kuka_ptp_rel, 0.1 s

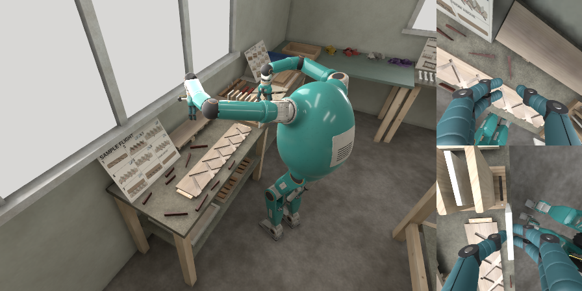R joints 99 36 -68 109 94 -95 -111, 367 -1 219, -3 -3 -100, -91 -42 4, 4, tips 0 -10 145, 12 11 146, -12 11 146. L joints 77 91 -59 88 -81 92 -20, 466 474 251, -1 1 -100, 80 -60 -1, 22, tips 0 20 145, 12 -19 146, -12 -19 146. Torso joints 463. Base. Camera -619 1034 1064, 63 -42 -65, -57 -82 -1

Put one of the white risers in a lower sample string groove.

R: PTP_REL {A1 0.41, A2 -1.48, A3 -0.10, A4 -0.29, A5 -0.05, A6 0.02, A7 1.24}
R: GRIP(0.0)
L: GRIP(22.5)
